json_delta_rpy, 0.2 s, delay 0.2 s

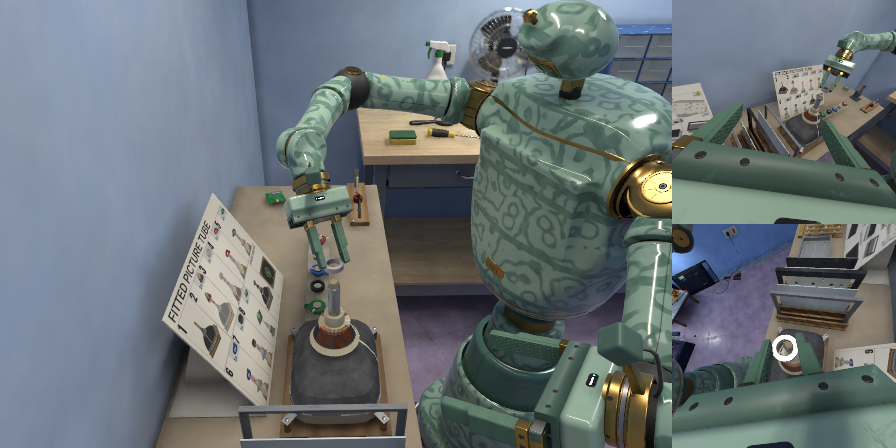R 548 21 1096, 0 72 -69, 100 1 1, 32. L 533 394 1210, 49 -81 -31, -87 -50 -7, 110. Base. Camera 798 645 1620, -32 -77 -56, -92 38 -1

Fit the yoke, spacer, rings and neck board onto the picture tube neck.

{"right": {"position": {"x": 1.0, "y": 0.3, "z": -2.4}, "grip": 0.00}}
